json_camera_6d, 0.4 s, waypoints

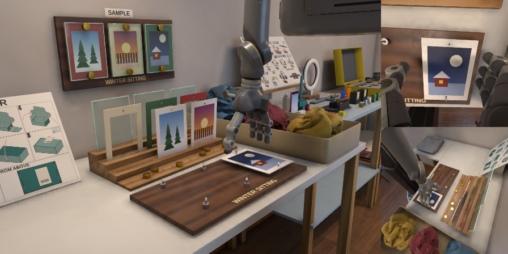R 178 44 1044, -4 94 34, 73 -21 66, 143, tips 0 -84 176, 30 83 178, 0 82 178, -30 83 178. Camera 401, -3 -97 -25
{"arm": {"position": [0.178, 0.044, 1.044], "rotation": [-0.687, -0.272, 0.674, 0.726, -0.205, 0.656], "gripper": 0.143, "thumb": [0.000, -0.084, 0.176], "index": [0.030, 0.083, 0.178], "middle": [0.000, 0.082, 0.178], "ring": [-0.030, 0.083, 0.178]}}

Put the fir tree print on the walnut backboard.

{"arm": {"position": [0.118, 0.002, 1.040], "rotation": [-0.625, -0.600, 0.500, 0.724, -0.206, 0.658], "gripper": 0.140, "thumb": [0.000, -0.084, 0.177], "index": [0.030, 0.083, 0.179], "middle": [0.000, 0.082, 0.179], "ring": [-0.030, 0.083, 0.179]}}
